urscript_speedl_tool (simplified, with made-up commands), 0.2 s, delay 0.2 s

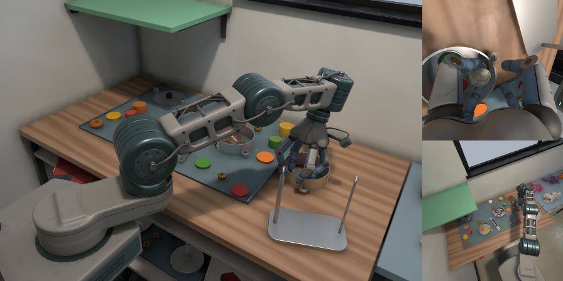R 251 621 789, -26 93 -27, -96 -26 2, 59, tips 0 -42 157, 37 0 156, 0 36 156, -41 0 157. Base. Camera 667, 1 55 84, 100 -2 0

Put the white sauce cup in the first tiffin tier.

speedl(in_tool([0.000, 0.000, 0.000, 0.00, 0.00, 0.00]), a=5)
rq_move(152)
set_thumb([0.000, -0.026, 0.005])
set_index([0.022, 0.000, 0.001])
set_middle([0.000, 0.017, 0.000])
set_ring([-0.038, 0.000, 0.007])
set_base([0.000, 0.000, 0.00])
